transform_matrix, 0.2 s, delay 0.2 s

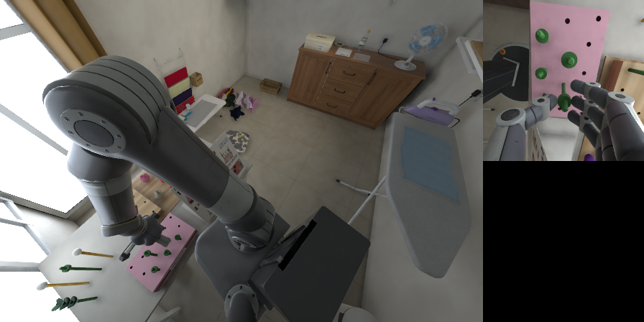R 328 268 942, 2 1 -100, 95 32 2, 23, tips 0 -23 176, 30 20 177, 0 24 179, -30 19 177. Base. Camera -9 106 1696, 41 -40 -82, -70 -71 0
matrix: -0.319 0.948 0.015 0.328 0.948 0.318 0.008 0.268 0.003 0.017 -1.000 0.942; gripper: 0.023; thumb: 0.000 -0.023 0.176; index: 0.030 0.020 0.177; middle: 0.000 0.024 0.179; ring: -0.030 0.019 0.177
base: 0.000 0.000 0.000

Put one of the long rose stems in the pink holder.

matrix: -0.318 0.948 0.015 0.328 0.948 0.318 0.008 0.268 0.003 0.017 -1.000 0.942; gripper: 0.040; thumb: 0.000 -0.032 0.176; index: 0.030 0.029 0.178; middle: 0.000 0.031 0.179; ring: -0.030 0.030 0.178
